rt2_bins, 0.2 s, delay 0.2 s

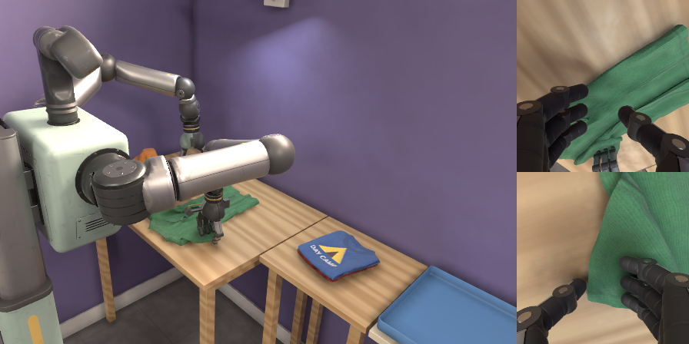R 450 -45 20, 3 8 -100, 21 98 8, 36, tips 0 -27 144, 23 26 147, 0 27 146, -23 27 146. L 565 205 139, 0 -13 -99, 82 -57 8, 33, tips 0 26 145, 23 -24 147, 0 -24 147, -23 -24 146. Base. Camera -242 -913 788, 65 63 -43, 72 -70 6

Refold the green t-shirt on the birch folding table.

0 128 128 128 128 128 128 219 128 131 127 128 127 128 128 127 128 128 127 128 128 128 128 128 128 128 190 128 128 128 128 128 128 128 128 128 128 128 128 128 128 128
